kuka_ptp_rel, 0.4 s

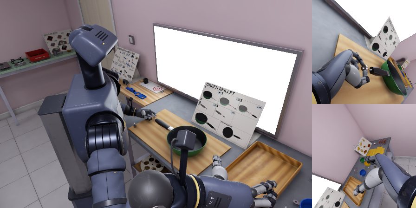R joints -2 57 71 123 85 -94 81, 370 -467 571, 64 67 -38, 68 -72 -12, 96, tips 15 -12 123, 21 106 124, 4 106 125, -13 107 122, -28 104 102. L joints -33 48 3 60 -6 59 137, 314 495 61, 48 -86 -16, -85 -50 17, 9, tips 18 -30 107, 18 -62 108, 6 -45 63, -10 -43 56, -22 -42 50. Torso joints 815. Camera 157 -747 949, 12 84 -53, 98 -19 -7

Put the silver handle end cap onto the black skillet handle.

L: PTP_REL {A1 -0.60, A2 -0.06, A3 -0.28, A4 2.91, A5 -0.22, A6 -2.39, A7 -0.33}
L: GRIP(0.0)
